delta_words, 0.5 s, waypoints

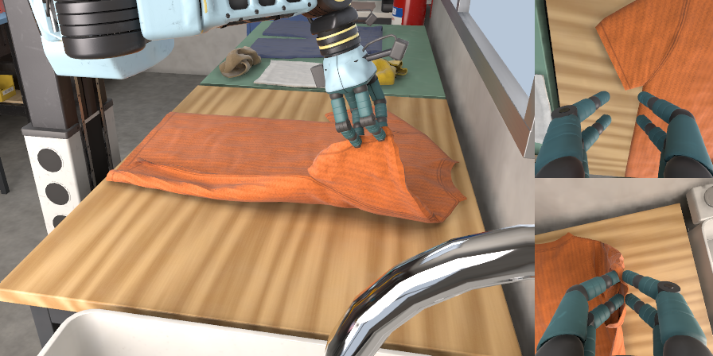R 151 318 730, 34 93 -15, -40 0 -92, 0, tips 19 -9 128, 19 5 127, -19 8 129, -19 -7 128. L 163 365 1268, 0 100 0, -8 0 -100, 36, tips 18 26 131, 19 -26 131, -19 -26 131, -19 26 131. Base. Camera 1335, 0 47 88, 100 1 0

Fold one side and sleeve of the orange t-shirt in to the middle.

R right 2 away 12 ccw 2t499520489i500472481m500469478r500531479 L right 0t500500500i500500500m500500500r500499500 B500500500
